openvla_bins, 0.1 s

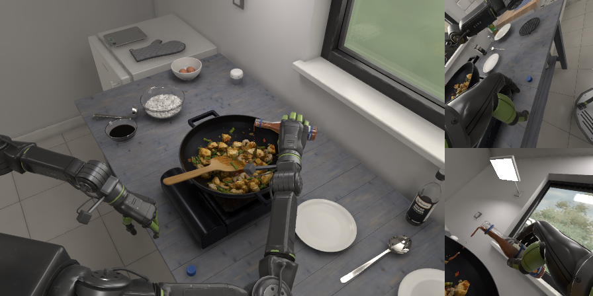R 194 -63 1058, 21 -27 94, 4 -96 -28, 37, tips 18 15 125, 21 68 126, 3 66 126, -12 65 121, -28 59 109. L -214 235 983, 1 72 69, -98 -14 16, 30, tips 15 -16 124, 15 -78 125, 7 -44 74, -10 -40 66, -21 -39 59. Camera 984, -1 -72 -69

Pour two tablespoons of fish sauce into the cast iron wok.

128 128 128 128 128 128 60 128 128 128 128 128 128 128 128 128 128 128 128 128 128 128 128 128 128 128 128 128 80 128 128 128 128 128 128 128 128 128 128 128 128 128 128 128
